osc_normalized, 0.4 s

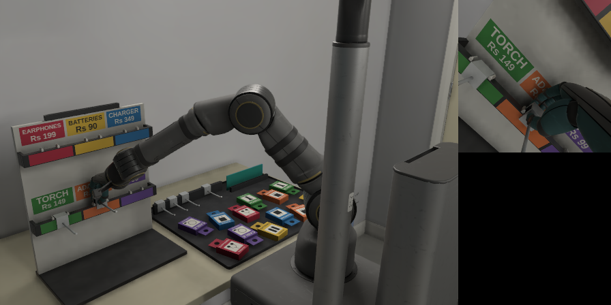R 565 291 180, 28 -1 -96, 96 1 28, 16, tips 14 44 100, 18 72 105, 3 73 105. Base. Camera -415 714 682, 70 -63 -34, -67 -75 0

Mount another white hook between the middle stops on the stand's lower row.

[0.000, 0.001, -0.076, 0.000, 0.000, 0.000, 0.97, 0.000, 0.000, 0.000, 0.000, 0.000, 0.000, 0.000, 0.000, 0.000, 0.000, 0.000, 0.000]
